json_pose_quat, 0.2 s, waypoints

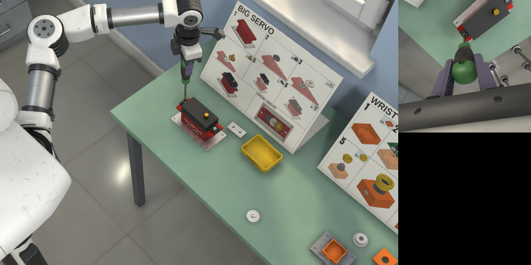R 797 15 251, 0 0 -100, -50 -87 0, 31. Camera 7 -647 1494, 43 33 -84, 66 -75 5
{"arm": {"position": [0.797, 0.015, 0.251], "rotation": [0.002, -0.966, 0.257, 0.000], "gripper": 0.031}}

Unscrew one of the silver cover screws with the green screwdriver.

{"arm": {"position": [0.798, 0.015, 0.250], "rotation": [0.003, -1.000, -0.002, -0.004], "gripper": 0.022}}
